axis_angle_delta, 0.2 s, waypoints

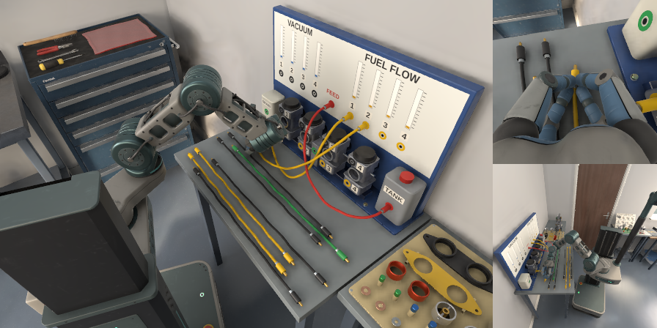R 314 -496 23, 71 8 -70, -40 -76 -50, 7, tips 0 -10 158, 14 0 158, 0 16 157, -16 0 157. Base. Camera -591 -283 800, 70 -14 -70, -26 -96 -7

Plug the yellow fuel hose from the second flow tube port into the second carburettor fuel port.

position: 0.1 0.1 -0.2; rotation: 0.57 0.31 0.76 0.3; gripper: 0.2; thumb: 0.0 0.6 0.0; index: -0.4 0.0 0.0; middle: 0.0 0.1 0.0; ring: -0.1 0.0 0.0
base: 0.0 0.0 0.0
